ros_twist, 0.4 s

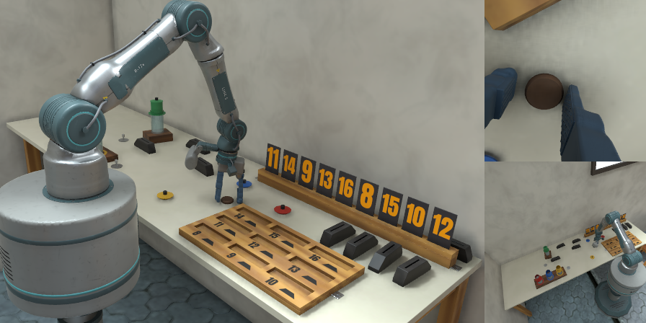R 518 75 15, -10 8 -99, -81 57 13, 55. Base. Camera -304 -1155 740, 55 75 -37, 81 -58 3

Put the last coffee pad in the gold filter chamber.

twist: {linear: {x: 0.000, y: -0.001, z: -0.001}, angular: {x: -0.01, y: -0.01, z: 0.00}}
gripper: {position: 0.039}
cmd_vel: {linear: {x: 0.000, y: 0.000}, angular: {z: 0.000}}
